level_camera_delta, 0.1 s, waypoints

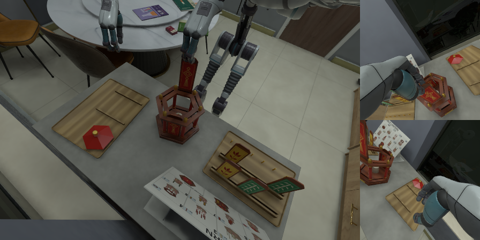R -237 452 664, 0 100 0, -19 0 -98, 38, tips 22 29 153, 34 87 155, 9 88 155. L 70 356 487, -2 100 -7, 36 7 93, 0, tips 22 -48 153, 34 -68 154, 11 -65 154. Base. Camera 704, 8 85 53, 100 -9 0

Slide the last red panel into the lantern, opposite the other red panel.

R501500500500500500499t500501500i499500499m500500500 L500510500500499500500t501476490i498508497m496517490 B501500500
